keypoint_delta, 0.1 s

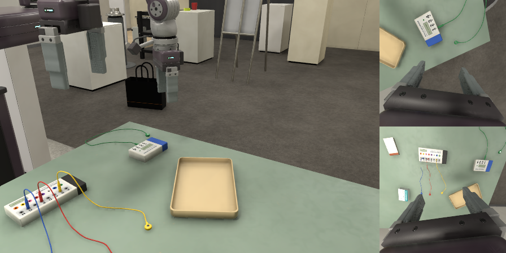R -192 143 547, 0 100 0, 36 0 93, 94. L -65 280 851, 0 100 0, -35 0 94, 84. Camera 424, 0 41 91, 100 1 0

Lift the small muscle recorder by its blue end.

R500500500 L492509488487501492517499505
